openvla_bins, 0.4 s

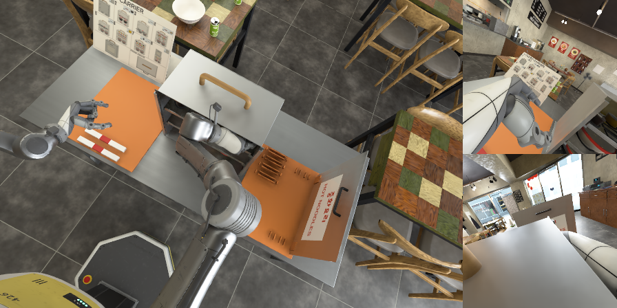R 64 -67 892, 51 -23 83, 64 74 -19, 31, tips 13 18 134, 17 84 136, 7 47 78, -11 43 69. L -445 -139 829, 76 -6 65, 31 91 -27, 40, tips 12 -12 134, 16 -90 136, 7 -47 80, -11 -43 71. Base. Camera 1077, 17 -33 -93

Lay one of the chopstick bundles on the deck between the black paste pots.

122 134 124 128 128 128 78 128 128 128 127 128 128 128 128 128 128 128 128 128 128 128 128 128 128 97 128 128 128 128 128 128 128 128 128 128 128 128 128 128 128
